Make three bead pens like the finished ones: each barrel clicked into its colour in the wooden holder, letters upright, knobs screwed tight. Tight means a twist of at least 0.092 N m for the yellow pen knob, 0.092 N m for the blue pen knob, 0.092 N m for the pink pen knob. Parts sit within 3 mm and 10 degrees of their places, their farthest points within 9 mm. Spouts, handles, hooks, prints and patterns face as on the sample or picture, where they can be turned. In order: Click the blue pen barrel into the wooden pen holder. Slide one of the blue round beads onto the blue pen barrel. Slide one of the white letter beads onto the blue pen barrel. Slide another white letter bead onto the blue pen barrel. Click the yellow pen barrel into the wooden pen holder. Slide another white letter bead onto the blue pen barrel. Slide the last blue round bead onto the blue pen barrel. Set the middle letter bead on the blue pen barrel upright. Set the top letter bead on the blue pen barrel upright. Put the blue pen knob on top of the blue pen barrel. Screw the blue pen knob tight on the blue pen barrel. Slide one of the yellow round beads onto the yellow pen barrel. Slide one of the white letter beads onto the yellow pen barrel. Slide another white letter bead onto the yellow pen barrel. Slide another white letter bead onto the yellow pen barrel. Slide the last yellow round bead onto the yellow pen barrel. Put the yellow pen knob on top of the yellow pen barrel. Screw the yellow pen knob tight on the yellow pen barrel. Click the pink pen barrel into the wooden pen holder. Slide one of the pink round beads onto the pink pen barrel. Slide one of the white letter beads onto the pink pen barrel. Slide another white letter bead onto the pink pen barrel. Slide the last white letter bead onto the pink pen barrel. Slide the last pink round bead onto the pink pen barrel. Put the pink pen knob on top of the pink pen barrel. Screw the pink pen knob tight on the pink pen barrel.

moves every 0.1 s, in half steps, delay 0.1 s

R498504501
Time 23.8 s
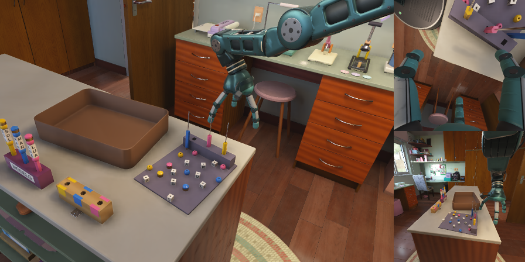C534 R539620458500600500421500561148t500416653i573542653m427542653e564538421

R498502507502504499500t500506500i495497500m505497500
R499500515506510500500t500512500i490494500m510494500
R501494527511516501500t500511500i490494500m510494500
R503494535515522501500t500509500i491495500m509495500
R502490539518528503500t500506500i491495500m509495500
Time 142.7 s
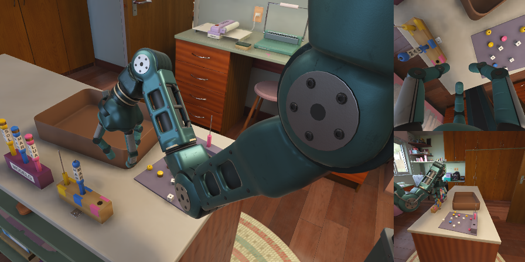C534 R468613390500600500600500504045t500469652i526515652m474515653e512596345

R593550526501506497500
R590554525500506500500
R588556526500506500500
R585562522
R578566521501504497500
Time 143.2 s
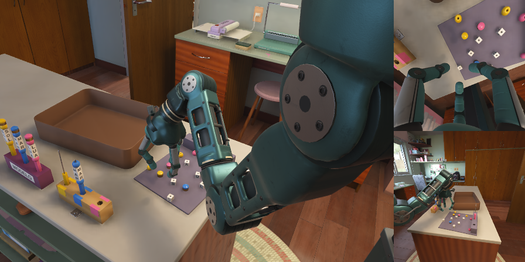C534 R492627396499600500600501499045t500469652i526515652m474515653e525601340

R562562515
R540554512500502500500
R521538506500502500500
R507522502
R500510500
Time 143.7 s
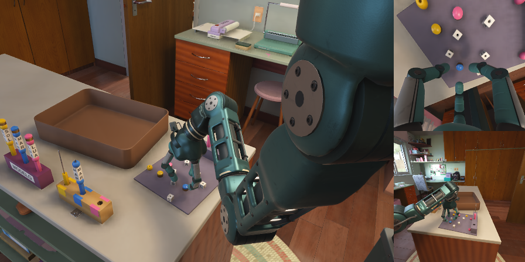C534 R502639399500600500600500497045t500469652i526515652m473515653e530603337

hold
R500502500
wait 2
R500514500t500505500i495497500m505497500
R500524500t500511500i491495500
R500528500t500507500i496498500
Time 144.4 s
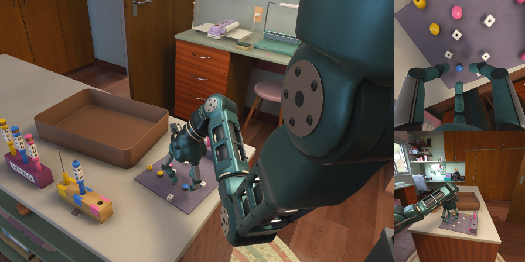C534 R501641399500600500600500497040t500472652i524514652m476514653e530603336

R500524500t500505500i496497500m505497500
R500518500t500501500i499499500m501499500
R500512500t500504499i494497498m505497498
R500506500t500501500i498499500m502499500
Rt500502499i497498499m504498499
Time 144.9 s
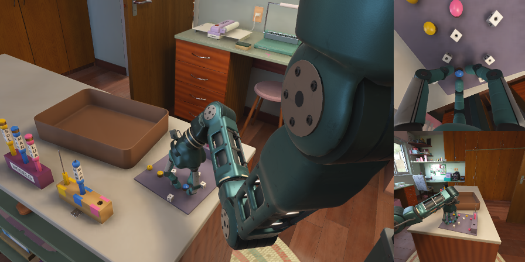C534 R502645399500600500600500497025t500480652i517510652m481511652e530604335

Rt500499501i501500501m500500501
hold
Rt500501501i499499501m501499501
Rt500505500i496498500m504498500
Rt500506500m505497500
Rt500506500i495497500m505497500
Rt500501500i498499500m505497500
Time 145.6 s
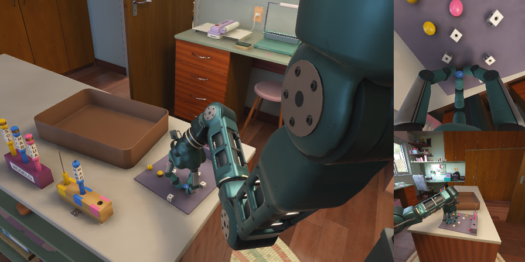C534 R502645399500600500600500497017t500484653i515508653m485509653e530604335

Rt500503498i497498498m503498498
Rt500506497i493496496m507496496
Rt500510495i489494493m510494493
Ri489493494m511494494
hold
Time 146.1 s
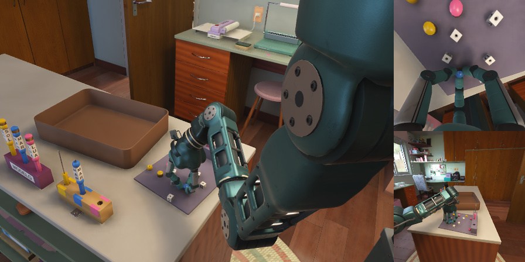C534 R502645399500600500600500497014t500485653i513508652m487507652e530604335

hold
R500498500
R500488500e499488503
R500474500e499470503
R500460500e499458503
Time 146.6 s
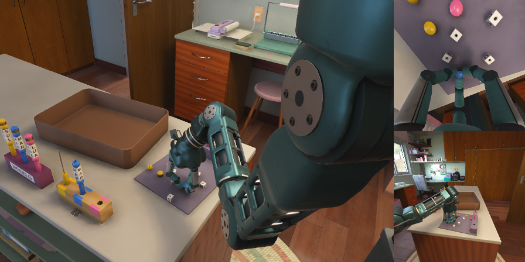C534 R502643399500600500600500497013t500486652i513508652m487507652e530601335

R500450500e499454503
R500450500e499454503
R500454500e499454503
R500458500e499456503
R500460500e499458503
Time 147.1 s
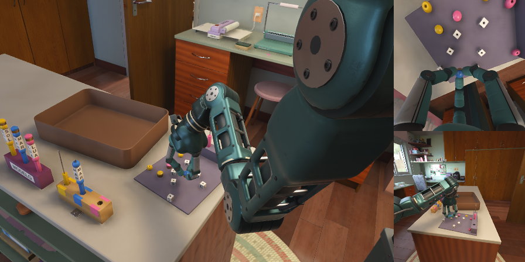C534 R502631399500600500600500497013t500486652i513508652m487507652e530592335

R500462500e498458501
R499462498e500458500
R499462498e500458500
R500462500e499458503
R500468500e500458500
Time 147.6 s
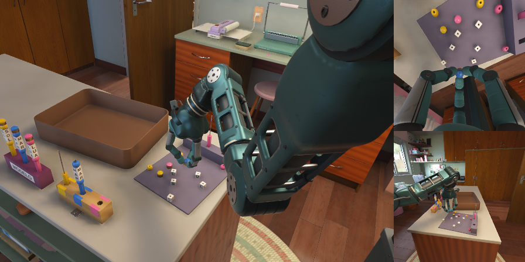C534 R501619399500600500600500497013t500486652i513508652m487507652e530578335

R500480500e499464498
hold
hold
hold
hold
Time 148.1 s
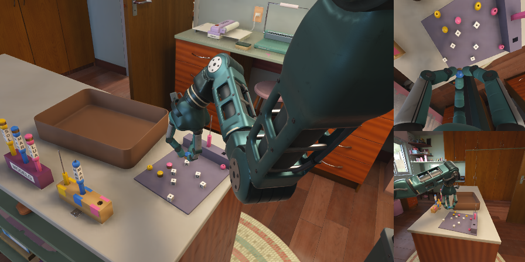C534 R502615398500600500600500497013t500486652i513508652m487507652e530574335

hold
R486488496500492500500
R468476492500484500500
R447472486500476500500
R433478482500468500500
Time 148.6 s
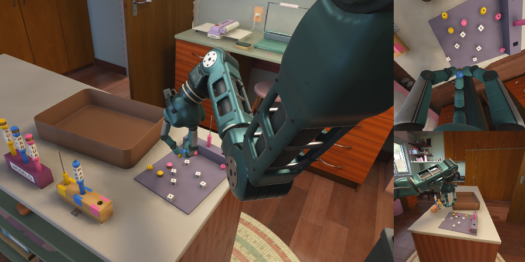C534 R495611397500600500600500507013t500486652i513508652m487507652e528573337

R424482481500464500500
R422486479500462500500
R422486479500462500500
R424488479498462501500
R424488479498464501500
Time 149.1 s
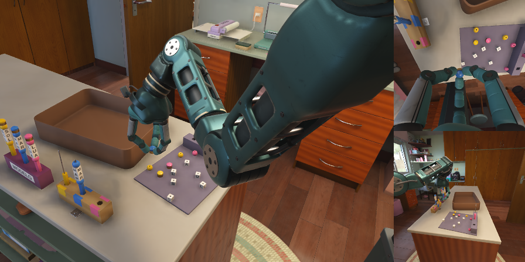C534 R475607392500600500591500540013t500486652i513508652m487507652e518569342

R424490479500464500500
R422492479501462502500
R424492479501462502500
R424492479500462500500
R424492479500464500500
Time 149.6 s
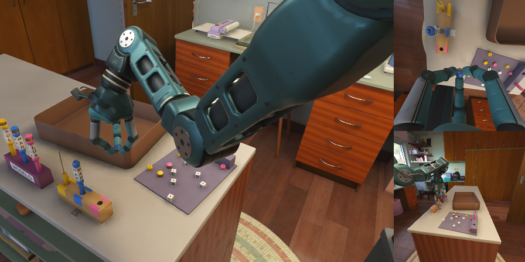C534 R457604387500600500575500566013t500486652i513508652m487507652e508564345

R424494481498464501500
R426494480498464501500
R437496483501470502500
R451498487501476502500i490493494
R470498493500484500500i490493494
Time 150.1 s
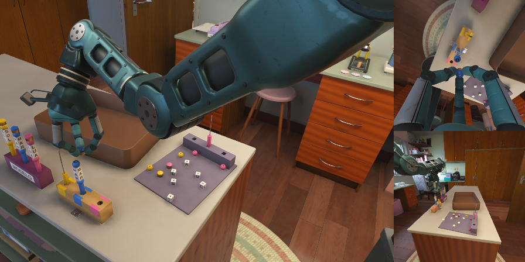C534 R438602382500600500551500586013t500486652i513508652m487507652e493553349

R484498497500492500500i490493494
Ri490493494
Ri490493494
R500502500i490493494
Ri490493494
Ri490493494
Ri490493494
Ri490492494
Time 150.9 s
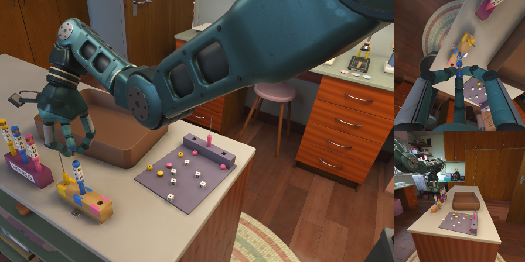C534 R435602381500600500547500588013t500486652i513508652m487507652e490550350

Ri490492494
Ri490492494
Ri490492494
R500504500i490492494
R500514500i490492494
R500526500i490492494
R499526498i490492494
R499520498i490492494
R500516500i490492494
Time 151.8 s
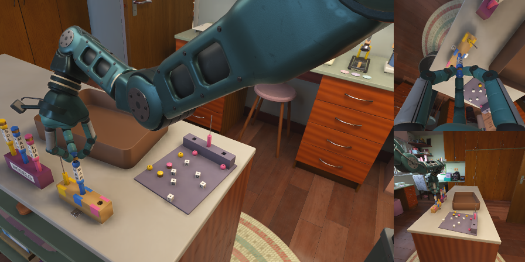C534 R435606381500600500547500588013t500486652i513508652m487507652e490550350

R500514500i490492494
R500510500i490492494
Ri490492494
Ri490492494m511494494
Ri490492494m511494494
R500504500500506500500i490492494m511494494
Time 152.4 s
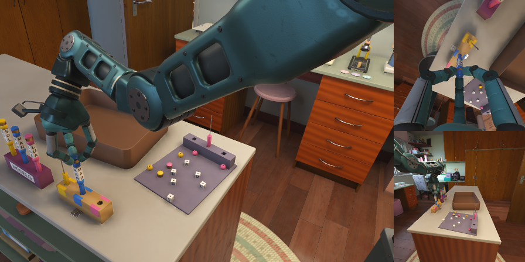C534 R435608381500600500547500588013t500486652i513508652m487507652e490550350

R500504500500534500500i490492494m511494494
R500504500500568500500i490492494m511494494
R500504500500596500500i490492494m511494494
R500504500500610500500i490492494m511494494
R500504500501616502500i490492494m511494494
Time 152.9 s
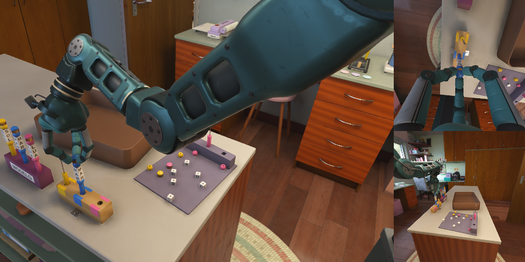C534 R435608381501600500585499553013t500486652i513508652m487507652e495557345

R499504498501616502500i490492494m511494494
R499504498500616500500i490492494m511494494
R497502499501610502500i490492494m511494494
R498502501503570501500i490492494m511494494
R498502501503528501500i490492494m511494494
